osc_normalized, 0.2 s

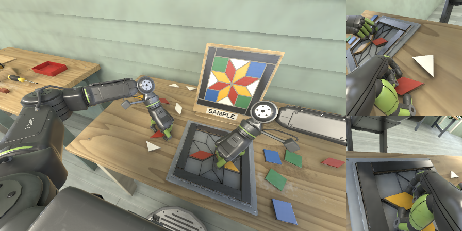R 343 -92 7, -8 -8 -99, -70 71 0, 19, tips 17 23 106, 17 69 107, 7 45 63, -10 42 56, -22 42 51. L 386 188 -4, -11 5 -99, 38 92 0, 26, tips 17 -18 106, 16 -75 107, 6 -43 74, -10 -40 66, -21 -39 59. Base. Camera 96 27 477, 64 23 -73, 33 -94 0

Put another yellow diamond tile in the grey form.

[0.001, 0.000, 0.015, 0.000, 0.000, 0.000, 0.65, 0.001, -0.035, 0.011, -0.005, 0.037, 0.012, 0.000, 0.000, 0.000, 0.000, 0.000, 0.000, 0.000, 0.000, 0.000, 0.005, 0.005, 0.031, 0.000, 0.000, 0.000, 0.58, -0.002, -0.026, 0.000, 0.008, 0.034, -0.004, 0.000, 0.000, 0.000, 0.000, 0.000, 0.000, 0.000, 0.000, 0.000, 0.000, 0.000, 0.000]
